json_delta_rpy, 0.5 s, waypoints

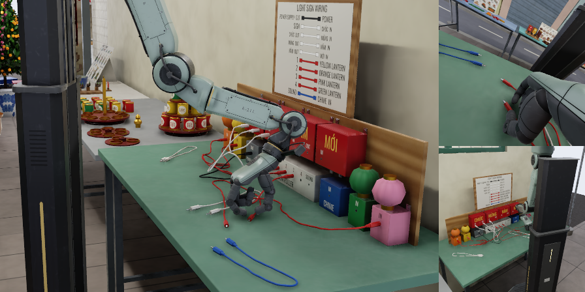R 421 -130 8, 5 -15 -99, -99 -16 -2, 9, tips 22 37 128, 24 77 131, 8 53 90, -13 49 79. Base. Camera 313 -1598 546, 1 97 -23, 100 -1 2

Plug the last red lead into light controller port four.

{"arm": {"position": {"x": -0.6, "y": -1.4, "z": -11.2}, "rotation": {"roll": 0.0, "pitch": 1.3, "yaw": -0.1}, "grip": 0.08, "thumb": {"thumb_x": 0.1, "thumb_y": 0.0, "thumb_z": 0.0}, "index": {"index_x": 0.0, "index_y": -0.1, "index_z": 0.0}, "middle": {"middle_x": 0.0, "middle_y": 0.0, "middle_z": 0.1}, "ring": {"ring_x": 0.0, "ring_y": -0.6, "ring_z": -0.6}}, "base": {"forward": -0.2, "left": 0.0, "turn_left": 0.0}}
